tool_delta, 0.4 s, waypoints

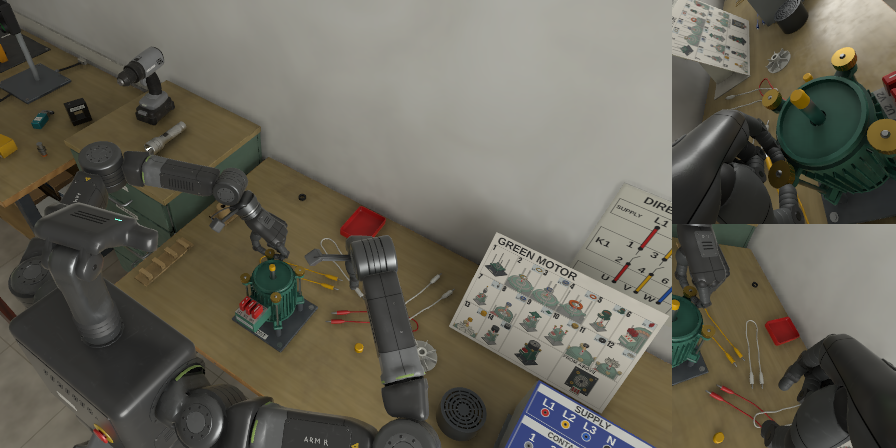R 83 874 631, 0 100 0, -2 0 100, 20, tips 15 22 124, 15 71 125, 7 44 74, -10 40 66, -21 39 60. L -115 1053 812, 0 100 0, -93 0 37, 10, tips 18 -30 107, 18 -64 109, 7 -45 63, -10 -42 56, -22 -42 51. Base. Camera 1225, 4 75 66, 100 -5 0

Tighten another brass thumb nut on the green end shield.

R500500500500500500500t500500500i500500500m500500500r500500500l500500500 L500499501500500500509t499509500i498493499m500501503r500501502l500501502 B500500500
